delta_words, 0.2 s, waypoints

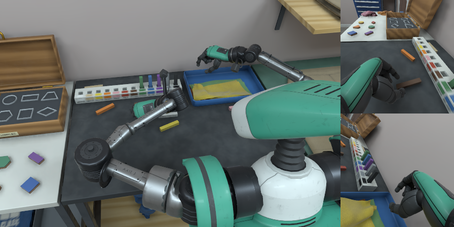R 145 689 949, -41 88 24, -77 -48 43, 17, tips 15 24 124, 15 69 126, 6 43 74, -10 40 66, -21 39 59. L -111 755 751, -21 78 58, 94 0 34, 14, tips 15 -26 124, 15 -67 126, 7 -43 74, -10 -41 66, -22 -39 59. Base. Camera 1593, 1 72 70, 100 -1 0

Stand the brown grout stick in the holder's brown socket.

R right 0t501501499i500500500m500500500r501500500l500500500 L down 8 near 1 close 1t500499500i500500500m500500500r500500500l500500500 B500500500
